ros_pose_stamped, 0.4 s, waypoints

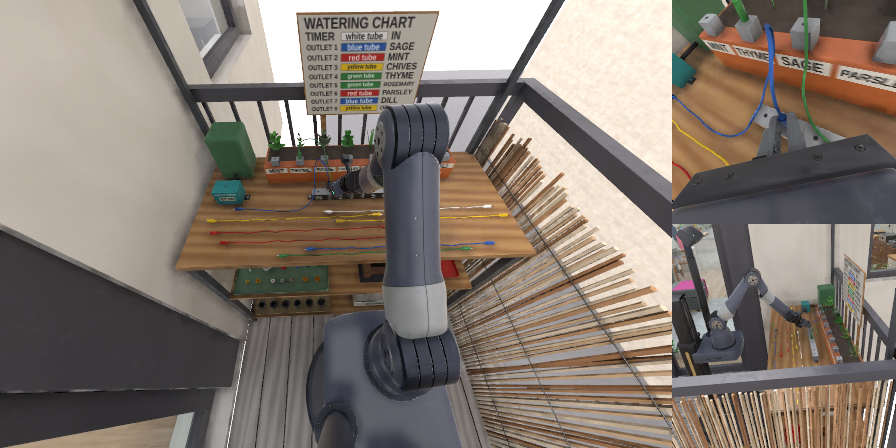R 650 145 68, 58 48 -65, 63 -77 -1, 12. Base. Camera 14 150 697, 58 -3 -81, -4 -100 0
pose: {position: {x: 0.6500, y: 0.1448, z: 0.0683}, orientation: {x: -0.857, y: -0.304, z: -0.391, w: 0.143}}
gripper: {position: 0.0116}
base: {forward: 0.0000, left: 0.0000, turn_left: 0.000}

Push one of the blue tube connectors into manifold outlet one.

pose: {position: {x: 0.6491, y: 0.1444, z: 0.0553}, orientation: {x: -0.857, y: -0.304, z: -0.391, w: 0.143}}
gripper: {position: 0.0005}
base: {forward: 0.0001, left: -0.0001, turn_left: 0.000}
